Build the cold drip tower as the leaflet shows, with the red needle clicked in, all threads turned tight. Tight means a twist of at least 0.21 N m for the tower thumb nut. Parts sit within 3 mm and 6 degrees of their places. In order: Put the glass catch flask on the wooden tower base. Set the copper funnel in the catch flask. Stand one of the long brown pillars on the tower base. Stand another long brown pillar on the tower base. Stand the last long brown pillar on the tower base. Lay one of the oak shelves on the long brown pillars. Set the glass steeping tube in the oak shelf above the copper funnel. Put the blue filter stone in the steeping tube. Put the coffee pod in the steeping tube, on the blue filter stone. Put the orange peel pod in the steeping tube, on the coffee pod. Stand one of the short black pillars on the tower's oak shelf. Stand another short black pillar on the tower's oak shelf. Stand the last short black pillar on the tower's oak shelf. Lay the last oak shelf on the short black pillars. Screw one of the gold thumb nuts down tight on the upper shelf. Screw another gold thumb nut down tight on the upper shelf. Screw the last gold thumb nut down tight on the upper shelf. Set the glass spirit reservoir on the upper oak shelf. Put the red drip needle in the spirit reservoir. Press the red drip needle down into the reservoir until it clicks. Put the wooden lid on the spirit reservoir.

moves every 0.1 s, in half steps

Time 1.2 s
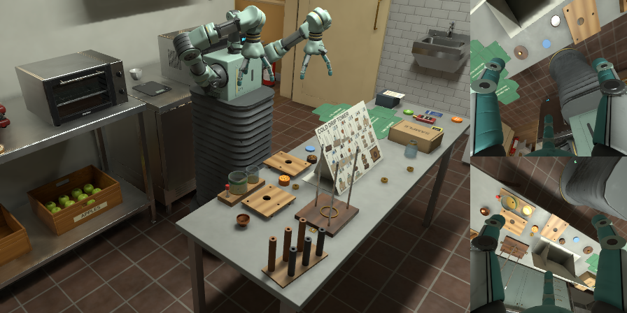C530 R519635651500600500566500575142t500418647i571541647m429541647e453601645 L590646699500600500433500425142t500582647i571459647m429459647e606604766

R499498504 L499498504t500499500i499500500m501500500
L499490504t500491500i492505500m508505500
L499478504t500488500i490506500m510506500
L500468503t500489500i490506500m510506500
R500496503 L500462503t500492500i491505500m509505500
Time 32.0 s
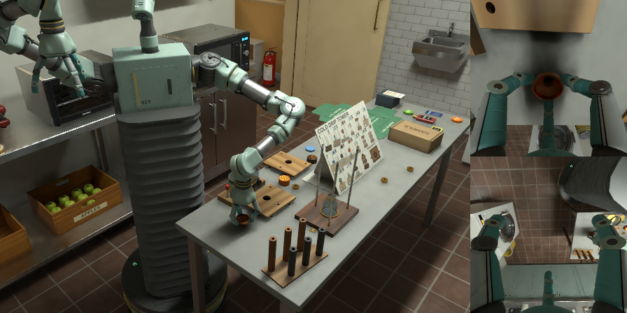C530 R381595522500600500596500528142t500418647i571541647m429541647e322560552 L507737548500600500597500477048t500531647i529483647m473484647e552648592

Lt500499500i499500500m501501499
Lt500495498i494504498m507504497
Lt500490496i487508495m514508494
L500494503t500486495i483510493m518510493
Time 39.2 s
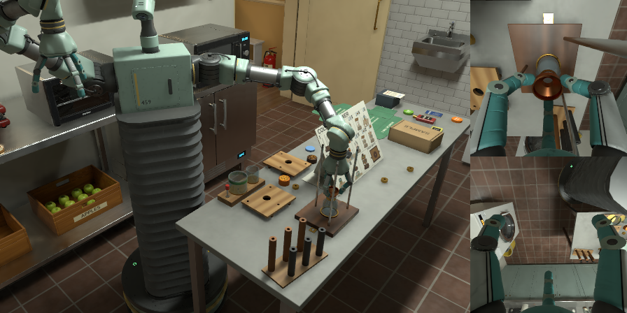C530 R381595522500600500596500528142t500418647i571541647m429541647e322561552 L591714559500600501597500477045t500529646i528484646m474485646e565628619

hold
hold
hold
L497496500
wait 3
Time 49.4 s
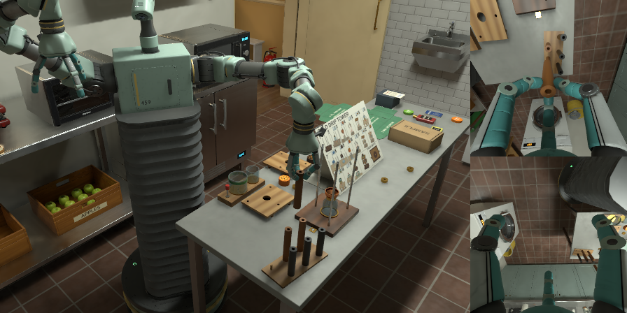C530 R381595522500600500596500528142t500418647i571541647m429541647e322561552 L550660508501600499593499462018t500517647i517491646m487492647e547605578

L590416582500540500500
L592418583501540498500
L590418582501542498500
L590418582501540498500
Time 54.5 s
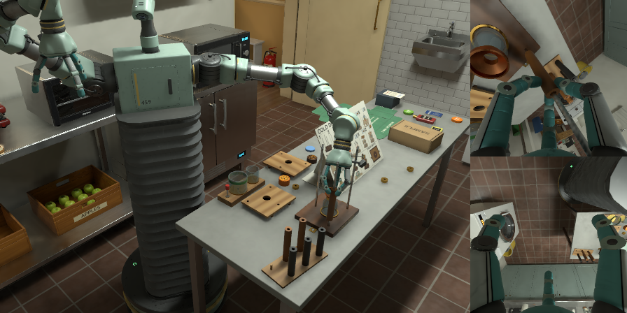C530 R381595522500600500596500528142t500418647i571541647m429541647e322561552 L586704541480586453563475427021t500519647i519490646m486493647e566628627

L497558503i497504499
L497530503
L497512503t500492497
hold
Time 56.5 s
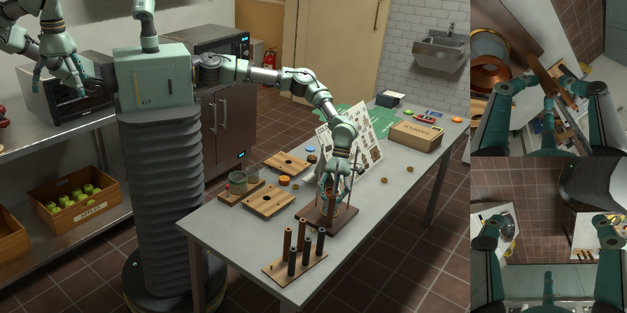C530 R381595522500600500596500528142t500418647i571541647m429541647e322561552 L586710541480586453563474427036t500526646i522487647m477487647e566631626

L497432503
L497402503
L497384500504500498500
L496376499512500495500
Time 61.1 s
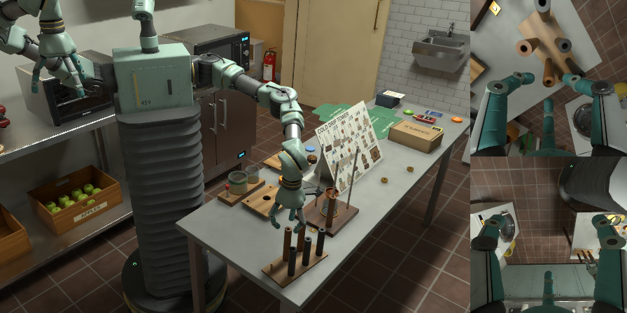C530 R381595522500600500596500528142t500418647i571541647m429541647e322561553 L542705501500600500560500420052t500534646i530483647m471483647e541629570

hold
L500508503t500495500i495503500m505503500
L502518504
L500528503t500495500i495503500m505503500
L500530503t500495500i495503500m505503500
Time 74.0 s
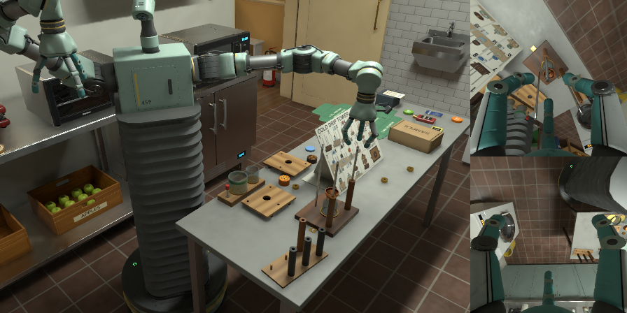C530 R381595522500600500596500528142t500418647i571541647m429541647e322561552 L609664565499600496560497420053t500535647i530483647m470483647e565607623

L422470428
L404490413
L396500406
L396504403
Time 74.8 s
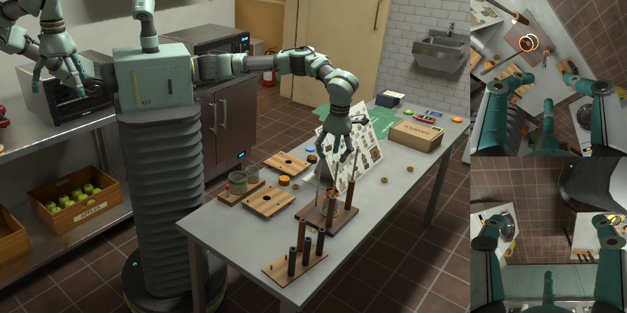C530 R381595522500600500596500528142t500418647i571541647m429541647e322561552 L579663535501600501560500420053t500535647i530483647m470483647e561604604

L410564418
L419584428
L430600437499500502500e471546433
L439610448e471554436
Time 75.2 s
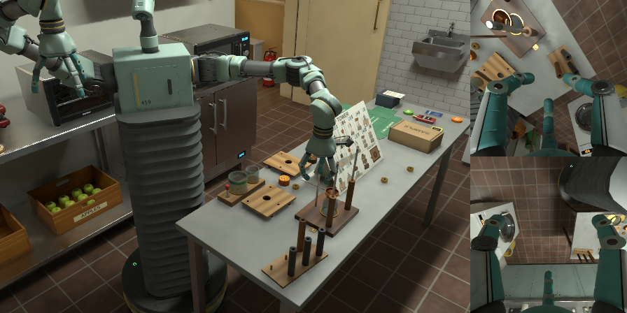C530 R381595522500600500596500528142t500418647i571541647m429541647e322561552 L565676522500600501560500420053t500535647i530483647m470483647e556610592

L447616455
L451620458
L459610465
L470594477
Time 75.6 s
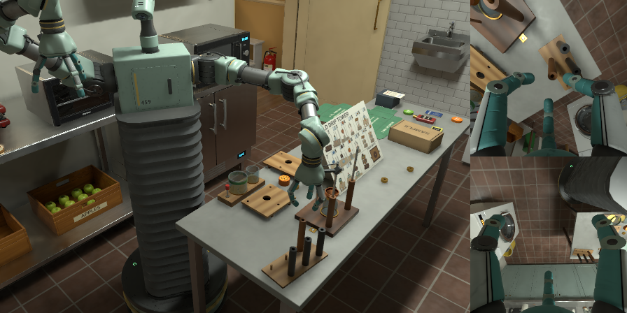C530 R381595522500600500596500528142t500418647i571541647m429541647e322561552 L557696514500600501560501420053t500535647i530483647m470483647e551620582

L483566489
L493536496
L497514500
L497502503
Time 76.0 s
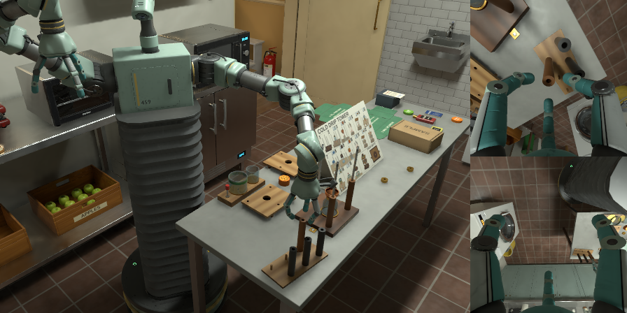C530 R381595522500600500596500528142t500418647i571541647m429541647e322561552 L555705512500600500560500420053t500535647i530483647m470483647e549626580

hold
hold
hold
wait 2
L502496504
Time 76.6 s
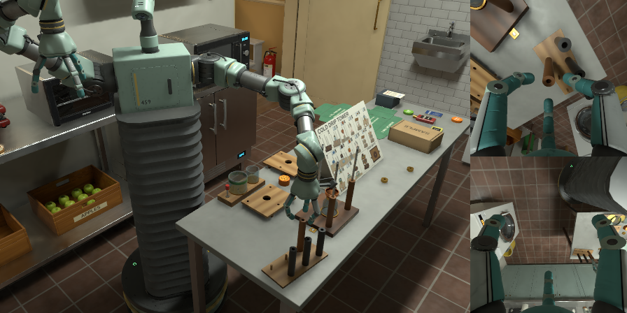C530 R381595522500600500596500528142t500418647i571541647m429541647e322561552 L555705512500600500560500420053t500535647i530483647m470483647e549626580

hold
hold
hold
hold
L500508500t500495500i495503500m504503500
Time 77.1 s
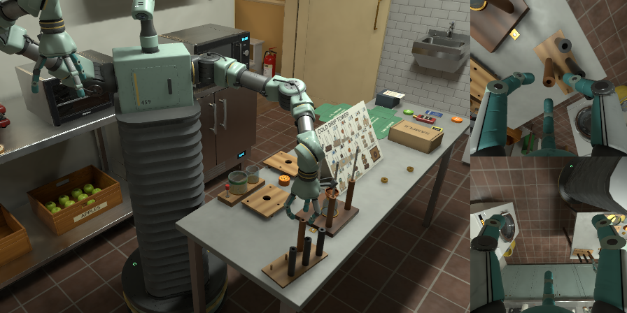C530 R381595522500600500596500528142t500418647i571541647m429541647e322561552 L555705512500600500560500420053t500535647i530483647m470483647e550626580

L502518501
L500528503t500495500i495503500m504503500
L500532503t500495500i495503500m505502500
L500530503t500495500i495503500m505502500
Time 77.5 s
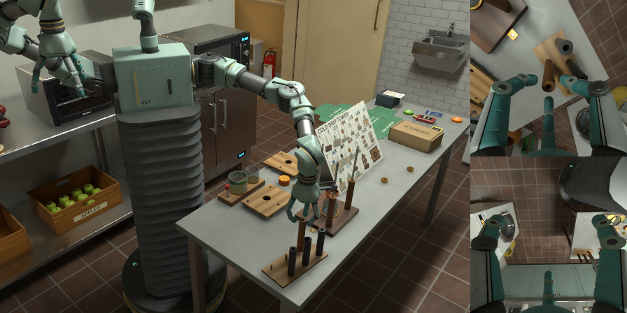C530 R381595522500600500596500528142t500418647i571541647m429541647e322561552 L556709512500600500560500420040t500528647i524486647m475486647e549628579

L499522502t500495500i495503500m505502500
L497512503t500495500i495503500m504503500
Lt500495500i495503500m504503500
Lt500495500i495503500m504503500
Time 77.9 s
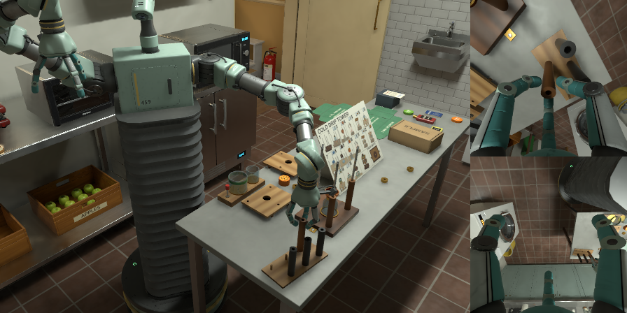C530 R381595522500600500596500528142t500418647i571541647m429541647e322561552 L556713512500600500560500420027t500522647i518489647m481489647e548630579

Lt500495500i495503500m505503500
Lt500495500i495503500m505503500
Lt500497500i499501500m502501500
Lt500496498i494504497m506503497
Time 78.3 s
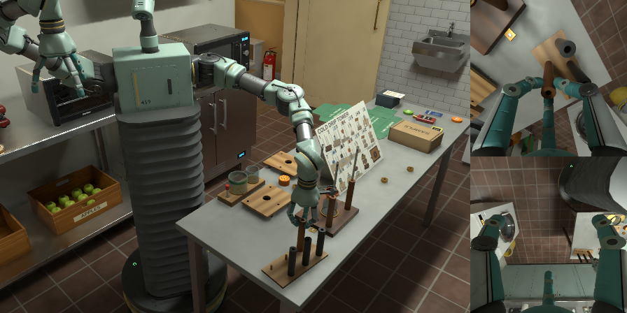C530 R381595522500600500596500528142t500418647i571541647m429541647e322561552 L556712512500600500560500420020t500518647i515491648m484491648e548630579

Lt500492496i489507493m511506494
Lt500489494i485509491m514508492
L500494503i485508492
L499476504i486507492
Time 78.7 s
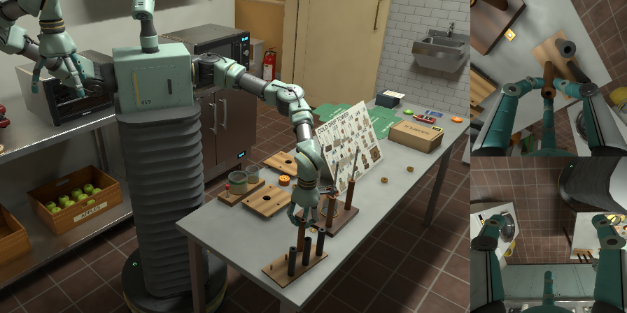C530 R381595522500600500596500528142t500418647i571541647m429541647e322561552 L556713512500600500560500420018t500517646i514492647m485491646e548630579

L499456504
L497438503
L499434504
L499448502
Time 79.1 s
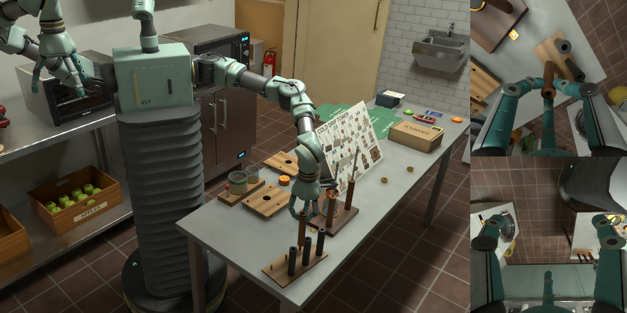C530 R381595522500600500596500528142t500418647i571541647m429541647e322561552 L556705512500600500560500420017t500517646i514492646m485491646e550626580

hold
hold
hold
hold
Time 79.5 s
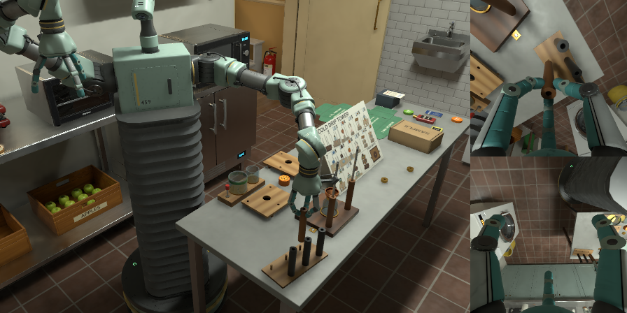C530 R381595522500600500596500528142t500418647i571541647m429541647e322561552 L556701512500600500560500420017t500517646i514492646m485491646e550624580

L503480515500484500500
L509458529500466500500
L518432547500442500500
L522414561500426500500
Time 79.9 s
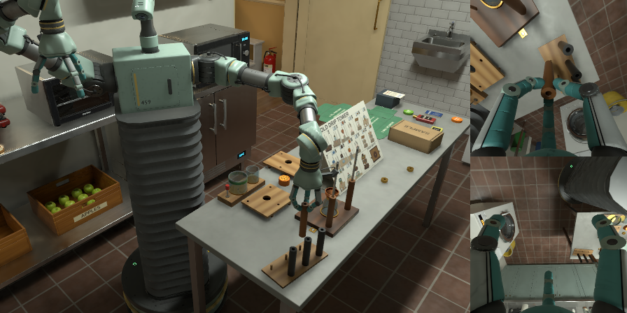C530 R381595522500600500596500528142t500418647i571541647m429541647e322561552 L557696515500600500572500431017t500517646i514492646m485491646e553621584

L525400569500412500500
L527396573500406500500t500491496i486506493m513509493
L529394574500404500500
L529396577500404500500
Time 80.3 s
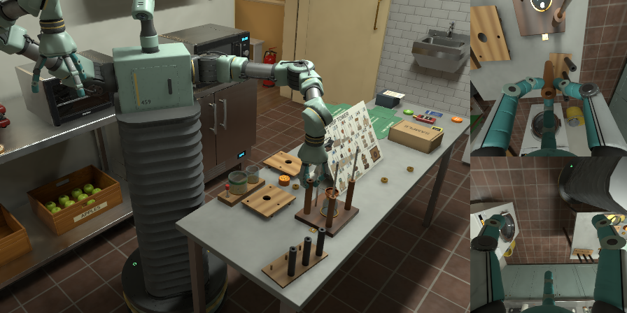C530 R381595522500600500596500528142t500418647i571541647m429541647e322561552 L562680527500600500597500476018t500517646i514492646m484492647e559613597

L529396580500404500500
L531396581500402500500
L531398581500402500500
L531398581500402500500
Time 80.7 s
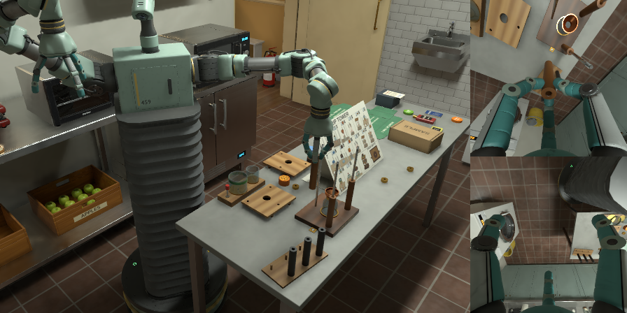C530 R381595522500600500596500528142t500418647i571541647m429541647e322561552 L567663540500600499595500532018t500517646i514492646m484492647e563607611

L532400583500404500500
L531400584499404502500
L531400584499404502500
L531402584500404500500m514507492
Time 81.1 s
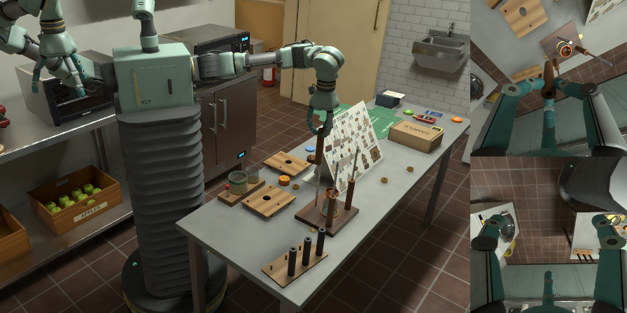C530 R381595522500600500596500528142t500418647i571541647m429541647e322561552 L573646554501600498563501577018t500517646i514492646m484492647e565603623

L531408587502406501500
L530422586502410501500
L524458570500428500500
L517496551500452500500
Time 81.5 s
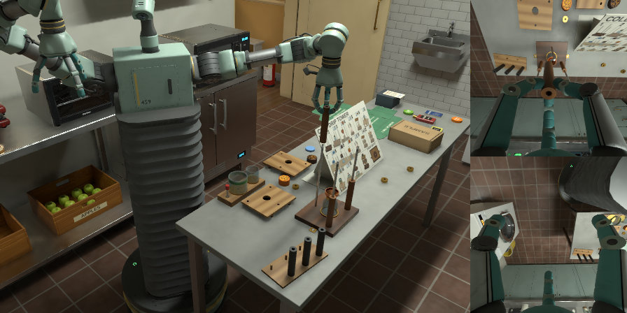C530 R381595522500600500596500528142t500418647i571541647m429541647e322561552 L578633567501600499516501599018t500517646i514492646m485491646e565601632

L509512529500474500500
L502510513
hold
hold
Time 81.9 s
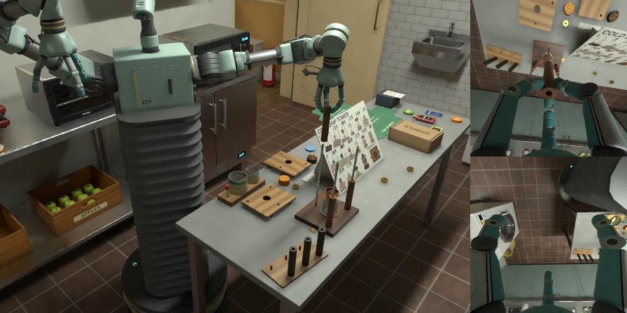C530 R381595522500600500596500528142t500418647i571541647m429541647e322561552 L580636571501600499505501600018t500517646i514492646m485491646e565604635

hold
hold
hold
hold
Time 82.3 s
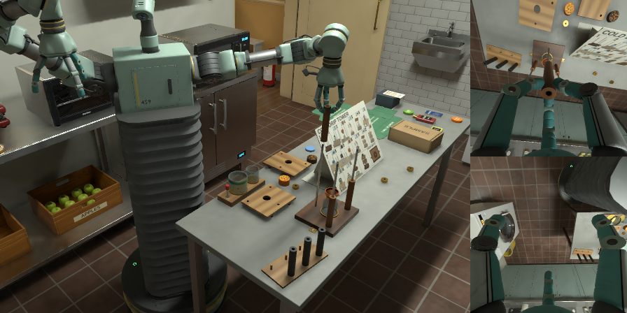C530 R381595522500600500596500528142t500418647i571541647m429541647e322561552 L580636571501600499505501600018t500517646i514492646m485491646e565604635

hold
L497510500502500501500
L496522499503500500500
L494532500
L496532502
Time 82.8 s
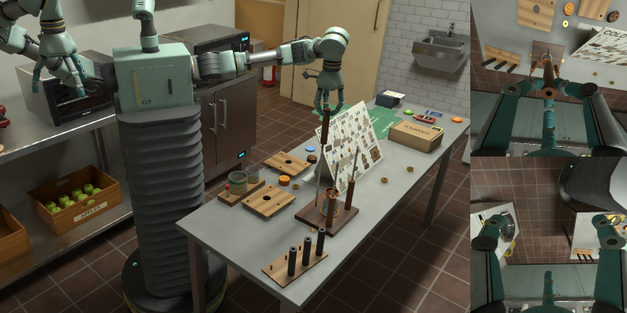C530 R381595522500600500596500528142t500418647i571541647m429541647e322561552 L580639570501600500505500600018t500517646i514492646m485491646e566605635

L497532503
L497528503
L497520503
hold
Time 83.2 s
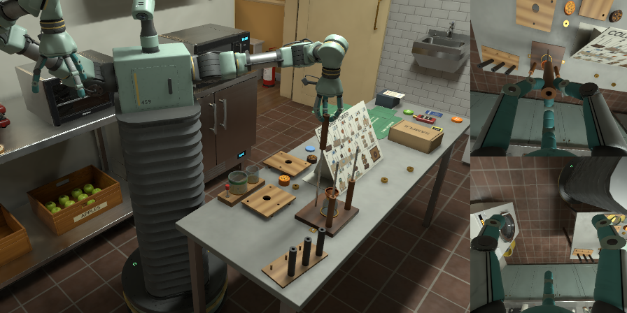C530 R381595522500600500596500528142t500418647i571541647m429541647e322561552 L579644571501600500505500600018t500517646i514492646m485491646e566607636

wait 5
L496496502
hold
hold
L496522502i488506494m512506494
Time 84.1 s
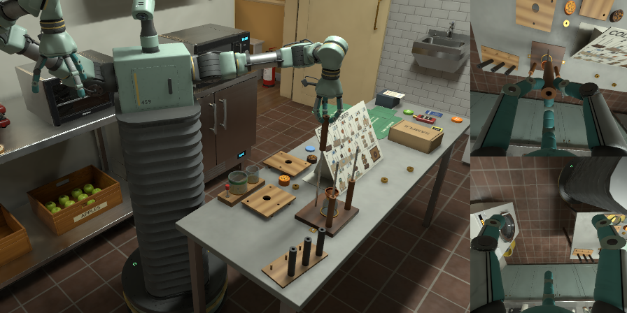C530 R381595522500600500596500528142t500418647i571541647m429541647e322561552 L579645570501600500505500600018t500517646i514492646m485491646e566608637

L496550502t500492496i489506494m511505494
L497586503494500500500t500493497i490505495m511505495
L499608504486500501500t500494497m510505495
L498612509472500502500i491504495
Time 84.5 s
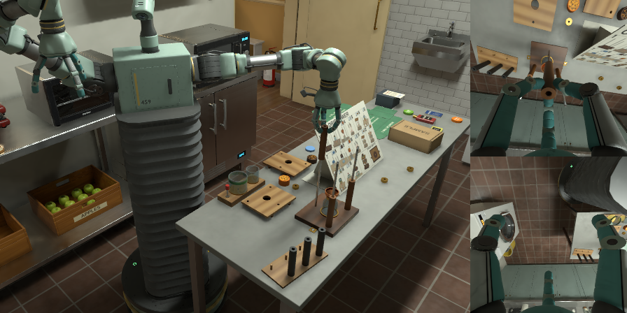C530 R381595522500600500596500528142t500418647i571541647m429541647e322561552 L579657570501600498505502600018t500517646i514492647m484491646e566613640

L498602512461500503500i491504496m509505496
L498592512452500504500
L497588510449500504500t500495498e478538597
L497590510448500503500e473538593
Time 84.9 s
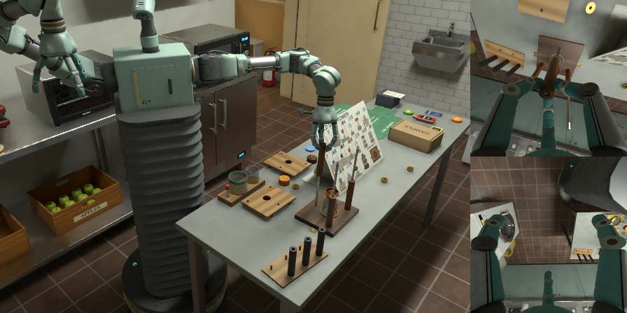C530 R381595522500600500596500528142t500418647i571541647m429541647e322561552 L579675571499597474505526597018t500516645i514491647m484490647e564620655

L498596509449500504500t500496499e472538582
L496606507461500503500e480530554
L498614506473500501500t500497499
L499618504
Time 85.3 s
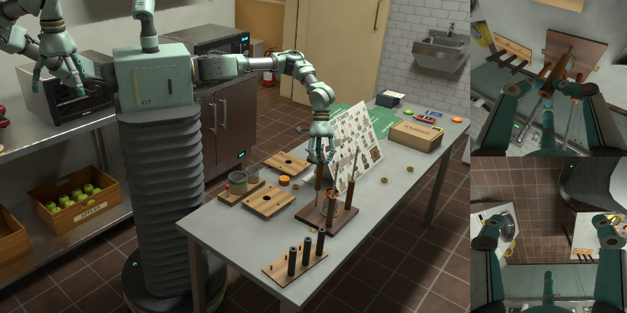C530 R381595522500600500596500528142t500418647i571541647m429541647e322561552 L579692572497588453504548588019t500516645i514491647m483489647e561625665

L500610503
L499584502
L499556502498500499500
L499530502
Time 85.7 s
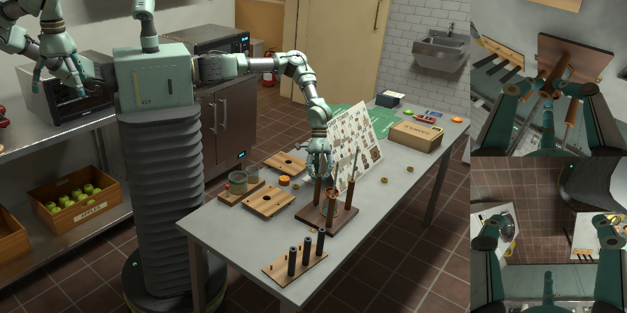C530 R381595522500600500596500528142t500418647i571541647m429541647e322561552 L579708572498587451504549587019t500516645i514492647m483489647e562624661

Li491503495m511507494e507494485
hold
hold
L499498502
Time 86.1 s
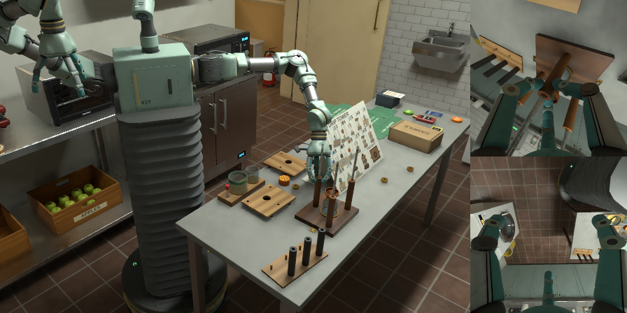C530 R381595522500600500596500528142t500418647i571541647m429541647e322561552 L579710572498587450504550587019t500516645i514491646m483489647e563624660

hold
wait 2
Lt500499500i492502497m508506496
Li497501499m503502499
Lt500501500i501500500m499500500
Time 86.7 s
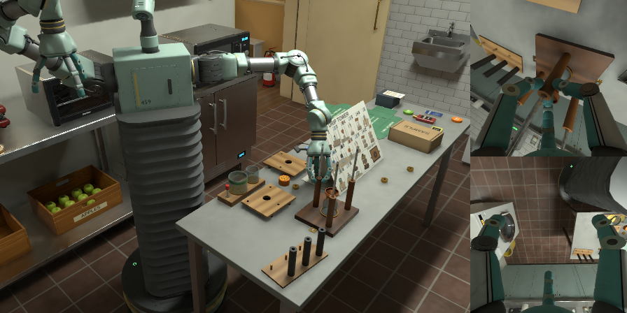C530 R381595522500600500596500528142t500418647i571541647m429541647e322561552 L579710572498587450505550587020t500516645i515491647m483489648e563624660

Lt500502500i502499500m498499500
Lt500504500i503498500m497499500
Lt500505500i503498499m497498499
Lt500513501i511494500m491495499
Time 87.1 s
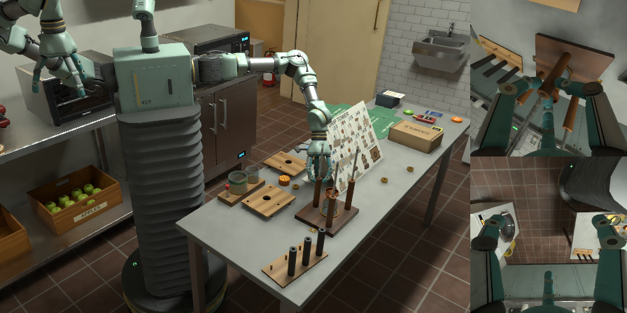C530 R381595522500600500596500528142t500418647i571541647m429541647e322561552 L580710572498587450505550587028t500521645i518489646m479487647e563624660

Lt500520501i517491500m485492499
Lt500525501i522488500m480489500
Lt500527501i524487500m477488500
Lt500519500i518490500m482490500
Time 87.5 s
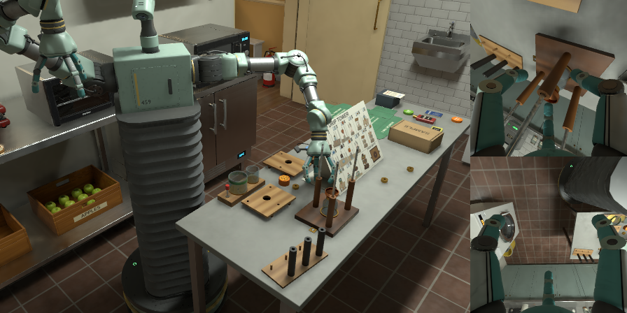C530 R381595522500600500596500528142t500418647i571541647m429541647e322561552 L580710572498587450505550587085t500552647i543475647m456475647e563624660

hold
hold
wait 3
L496492502
L496472502
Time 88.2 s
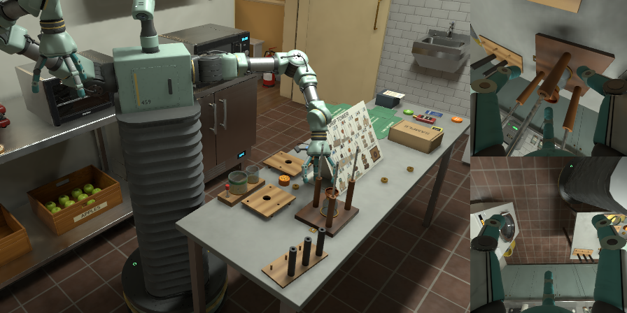C530 R381595522500600500596500528142t500418647i571541647m429541647e322561552 L579710572498587450505550587100t500558647i550471647m449471647e563624660

L497446500
L499412502
L499388502503500500500
L497376500511500499500
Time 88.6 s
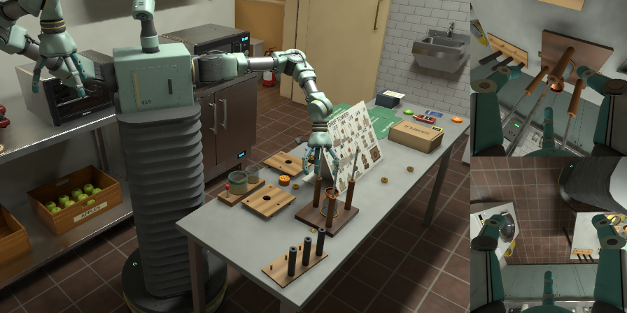C530 R381595522500600500596500528142t500418647i571541647m429541647e322561552 L580698572498587450505550587100t500558647i550471647m449471647e561623665

L496376499521500500500
L497388495533500499500
L497402492541500498500
L497412492548500496500
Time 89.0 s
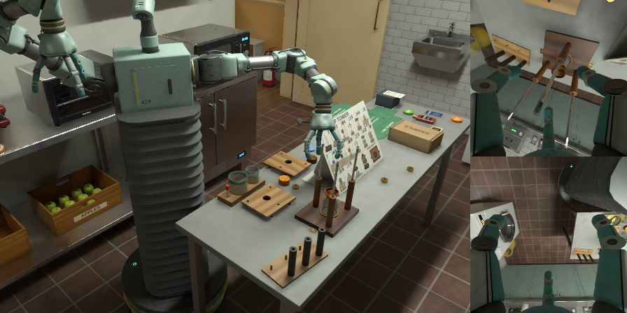C530 R381595522500600500596500528142t500418647i571541647m429541647e322561552 L579680571498593464505536593100t500558647i550471647m449471647e562621660

L497414492549500497500
L495412493548500496500
L494410495544498498500
L493412496533498499500
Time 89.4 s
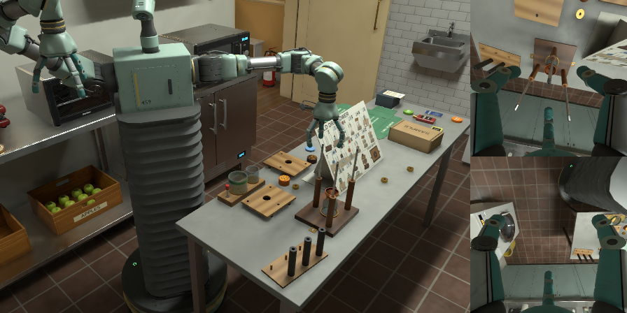C530 R381595522500600500596500528142t500418647i571541647m429541647e322561552 L580666571500600491506509599100t500558647i550471647m449471647e566617645

L494420498520498498500
L494446500
L496470502
L497488503503500500500
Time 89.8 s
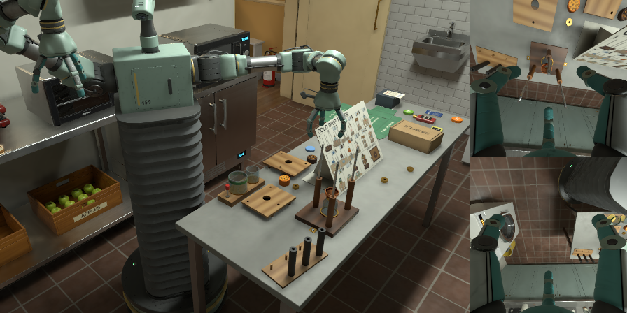C530 R381595522500600500596500528142t500418647i571541647m429541647e322561552 L579656570501600499505501600100t500558647i550471647m449471647e566614638

hold
hold
hold
L496498502 B502497504
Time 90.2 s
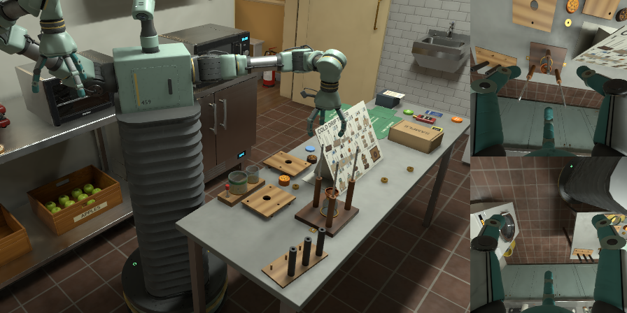C530 R381595522500600500596500528142t500418647i571541647m429541647e322561552 L579656570500600500505500600100t500558647i550471647m449471647e566613638

B507487514
B515473527
B522462539
B527454547
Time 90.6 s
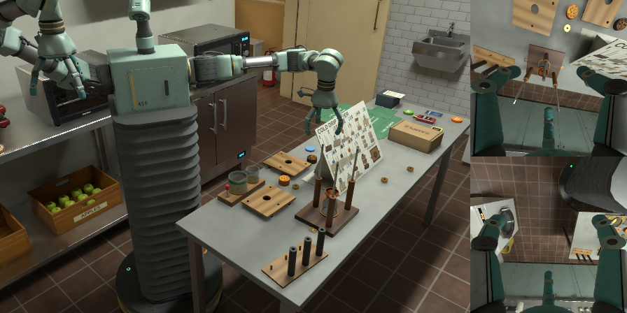C530 R382594513499600499594501535142t500418647i571541647m429541647e320561537 L576656575500600500497500600100t500558647i550471647m449471647e557613640

B529452550
B527454548
B523462540
B516473529
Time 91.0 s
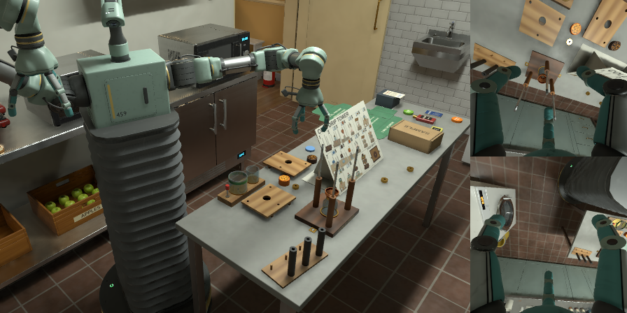C530 R381596487500600501588500547142t500418647i571541647m429541647e319561507 L564655577501600501484499599100t500558647i550471647m449471647e539613642

B508487515
hold
hold
hold
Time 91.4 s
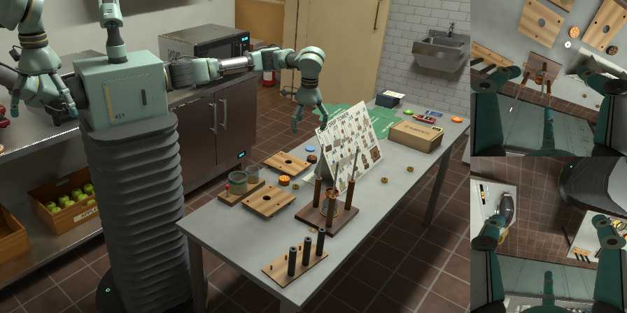C530 R384594487499600500587501550142t500418647i571541647m429541647e319560502 L565656581500600500481500598100t500558647i550471647m449471647e536614644

hold
hold
hold
hold
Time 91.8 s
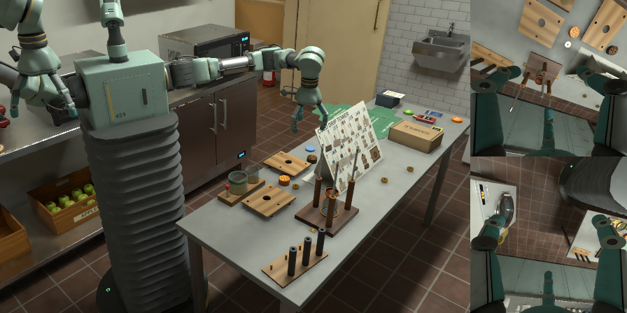C530 R383595486500600500587500550142t500418647i571541647m429541647e319561501 L564656580500600501481500598100t500558647i550471647m449471647e536613642

hold
hold
hold
hold
